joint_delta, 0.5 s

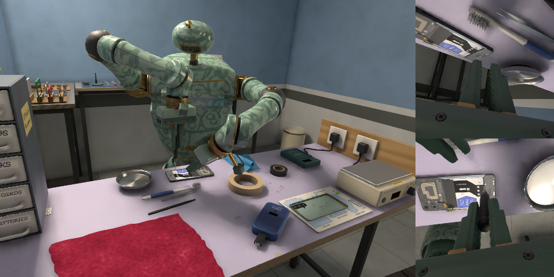R joints 142 16 -117 94 -85 88 -167, 543 -60 129, 0 -1 -100, 46 -89 1, 11. L joints 112 9 -102 50 -70 103 50, 594 -8 73, -45 -50 -73, 73 -68 2, 10. Torso joints 139. Base. Camera 1282 -34 419, -94 9 -34, 8 100 5

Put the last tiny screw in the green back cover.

R475487502520484466533489 L500500500501500500501500 B500500500
